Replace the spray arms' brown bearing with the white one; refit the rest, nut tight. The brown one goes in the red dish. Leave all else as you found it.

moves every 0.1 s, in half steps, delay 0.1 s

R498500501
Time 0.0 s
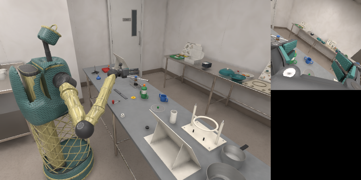C527 R497623587571513569570477432112e422669445

B505500506
B518500520
R505502509 B533501538
R509504518 B544502551
B548502556
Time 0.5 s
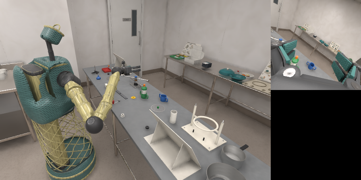C527 R502623610565513575575477438112e434669458

B545502551
R487494499 B535501540
R487494499 B520501522
hold
R490494486
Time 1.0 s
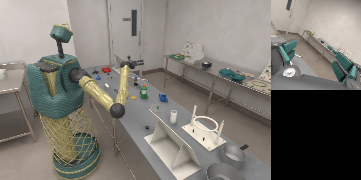C527 R508623653554513583583477449112e466668497

R500500492
hold
hold
hold
hold
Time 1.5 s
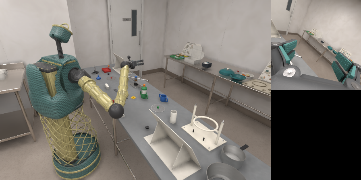C527 R508623651554513583583477449112e465669497

hold
hold
R497500505501500502495
R500510523499502513500
R502524549499504527490
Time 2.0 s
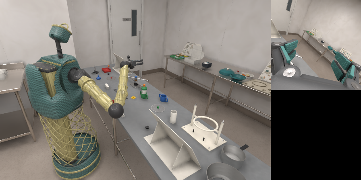C527 R507623652554514583583479449107e466669497

R499534577500508544500
R496540595501512556491
R492540596501516560500
R493540591499520563493
R495540585497526563500
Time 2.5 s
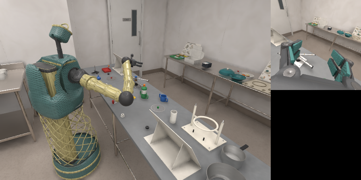C527 R507633674551538578578518440088e483652513

R498540580497528563493
R497538576497530561500
R496536574494534558494
R494538573493538556500
R496540572493542554493
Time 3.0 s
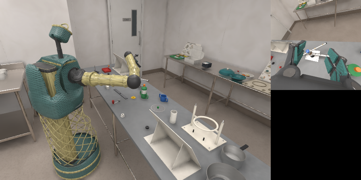C527 R506644695541567562537550422071e497628540

R497540570490544551500
R497540568489544549494e519452609
R495540570488548545500
R495544570486550544493
R495546570484552540500
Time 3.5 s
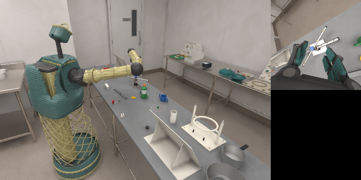C527 R505656715526588539476545414055e503612570

R497552570483552536500
R497558570480554533500
R495566570480556531500
R496574566478552525500
R497578553479546521500e489522605
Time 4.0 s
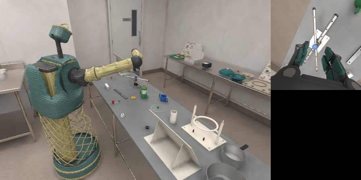C527 R504672734508599512425514435051e502606603

R497568532483536513500
R499550513490522507500
R499522502497510503500
R498504501
hold
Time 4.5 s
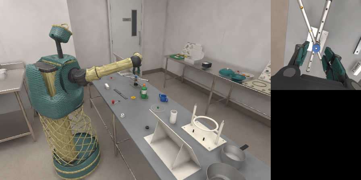C527 R504686740500600500411499454051e500610621

hold
R496514501500500500494
R490530503
R493540504
R497540503
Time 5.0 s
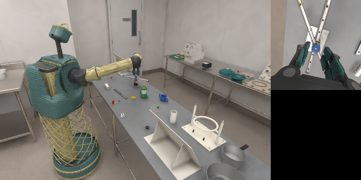C527 R503690740500600500411500454045e500612622

R498534501
R498526499
R498514499
hold
hold
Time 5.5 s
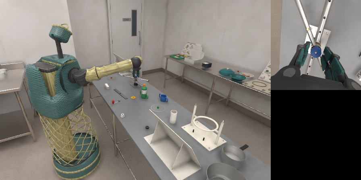C527 R503697740500600500411500454045e500615623

R500500500499500498476
hold
hold
hold
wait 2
R498498501500490500500
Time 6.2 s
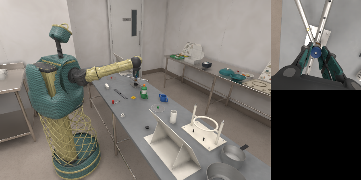C527 R503697740500600500411500454029e500614623

R498498501500472500500
R498498501500440500500
R498498501500410500500e505518494
R498498501500398500500
R498498501500398500500
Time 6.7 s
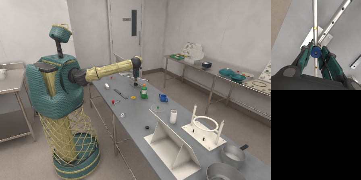C527 R503697740500600500437500422029e501616623

R498498501500400500500
R498498501500400500500
R498498501500400500500
R498498501500400500500
R498498501500400500500e503514497
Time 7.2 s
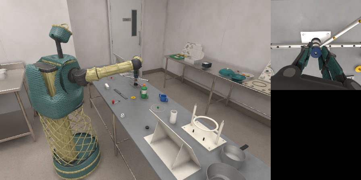C527 R503697740500600500527500404029e501618622

R498498501500400500500
R498498501500400500500
R498498501500400500500
R500498500500402500500
R500498500500402500500e502512499
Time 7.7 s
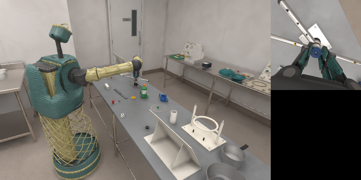C527 R503697740500600500594500466029e502621622

R500498500499400498500
R500498500500398500500
R500498500500400500500
R500498500501400498500
R500498500500400500500e501508498
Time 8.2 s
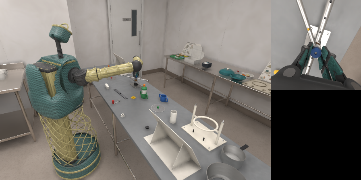C527 R503697740500600500583500556029e502623621

R500498500500400500500
R500498500501400498500
R500498500501400498500e502508499
R500498500500402500500
R500498500500402500500
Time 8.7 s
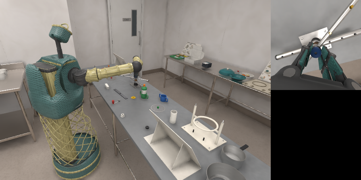C527 R503697740500600500502500600029e502625621

R500498500501400498500
R500498500502400499500e502510499
R500498500500400500500
R500498500500400500500
R500498500502422499500
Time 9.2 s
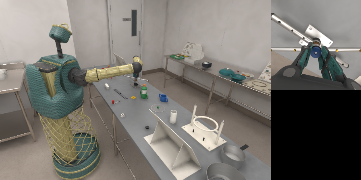C527 R503697740500600500421500561029e503627621

R500498500502462499500
hold
hold
R501498502500506500511
R501498502500518500500
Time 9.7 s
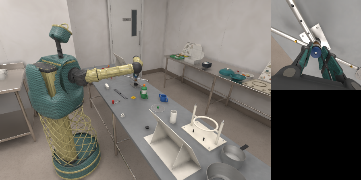C527 R503697740500600500404500529029e503627621

R498498501500552500500
R498500499500586500500e501502496
R498498501500600500500
R498500501500604500500
R498498501500604500500
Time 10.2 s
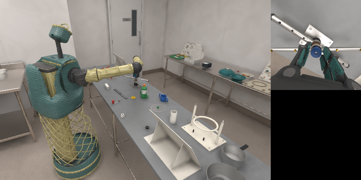C527 R503697740500600500435500576040e503627621

R498498501500604500500
R498498501500602500500e499496498
R498500499500602500500
R499502498500604500500
R500498500500604500500e499496498
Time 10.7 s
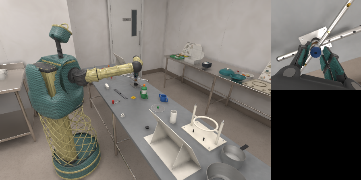C527 R503697740500600500527500596040e502624621

R498498501500604500500
R498498501500602500500
R498498501500602500500
R498498501500604500500e499496498
R498500501502602499500
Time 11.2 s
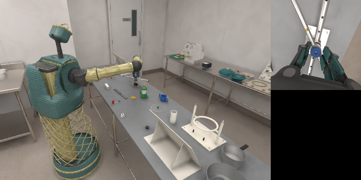C527 R503697740500600500595500531040e502622621

R500500500500602500500
R500498500500604500500
R498498501500602500500
R498498501500602500500e499496498
R498498501500602500500
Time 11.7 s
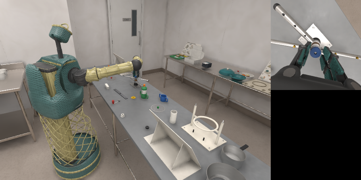C527 R503697740500600500579500439040e501620622

R498500501500602500500
R498498501500604500500
R498500501500604500500
R498498501500604500500e498494501
R500498500500602500500
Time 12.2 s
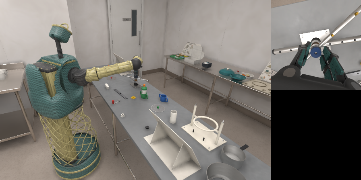C527 R503697740500600500494500400040e501617622

R500500500500602500500
R498498501500602500500
R498500499500598500500
R498498501500566500500e499496498
R500500500500528500483
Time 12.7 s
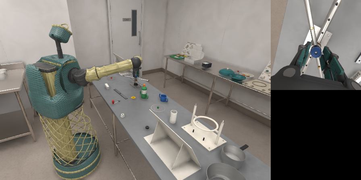C527 R503697740500600500415500448040e500614623

R500500500500498500500
R500498500500476500500
R500498500500442500500
R500498500500412500500
R500498500501400498500
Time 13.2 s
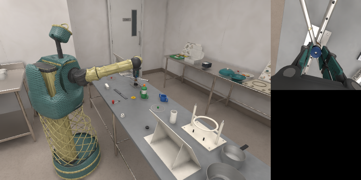C527 R503697740500600500420500440030e500615623

R498498501501400498504e505516494
R500498500500400500500
R500498500500400500500
R498498501500400500500
R498498501500400500500
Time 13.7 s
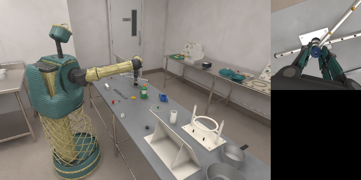C527 R503697740500600500502500400030e501618622

R500498500500400500500
R500498500502400499500
R500498500502400499500e503514497
R500498500499400498500
R500498500499400498500
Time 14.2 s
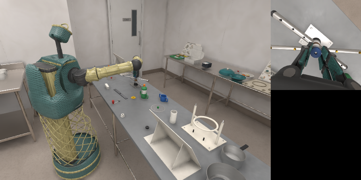C527 R503697740500600500582500443030e502621622

R500498500500402500500
R500498500500402500500
R500498500499400498500e502512499
R500498500499400498500
R500498500500400500500
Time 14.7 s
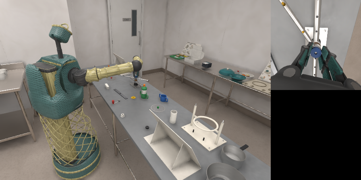C527 R503697740500600500594500533030e502623621

R500498500502400499500
R500498500502400499500
R500498500500400500500
R500498500499400498500e501508498
R500498500501400498500
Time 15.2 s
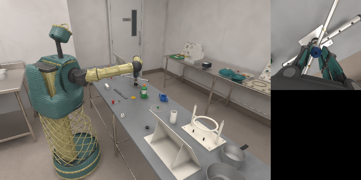C527 R503697740500600500529500596030e502624621

R500498500500402500500
R500498500500400500500
R500498500500400500500e501510498
R500498500500400500500
R500498500502400499500
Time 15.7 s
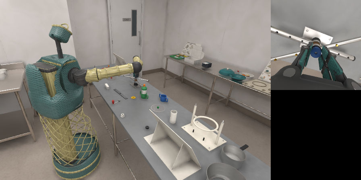C527 R503697740500600500439500579030e502626621

R500498500502422499500
R500498500500464500500
hold
hold
R500498500500506500510
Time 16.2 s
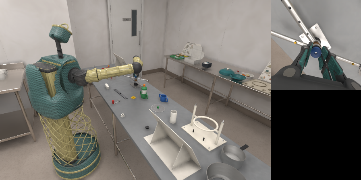C527 R503697740500600500407500536030e503627621

R500498500500518500500
R498498501500550500500
R496498501500582500500e500500500
R496498501500596500500
R498500501500600500500
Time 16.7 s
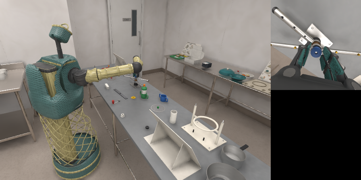C527 R503696740500600500425500567040e503627621

R500500500500600500500
R500500500500600500500
R498498501500598500500e500500500
R498498499500600500500
R499500498500600500500
